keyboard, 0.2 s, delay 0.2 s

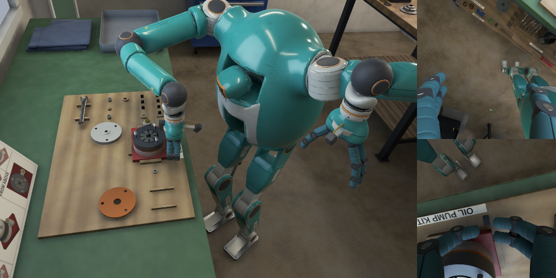R -55 783 737, 0 100 0, 3 0 -100, 19, tips 0 -19 129, 12 17 130, -12 17 130. L 332 557 521, -1 100 -1, -65 0 76, 126, tips 0 75 145, 12 -74 147, -12 -74 147. Base. Camera 822, 5 69 72, 100 -7 0

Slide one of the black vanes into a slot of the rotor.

R> f9 s1 x1
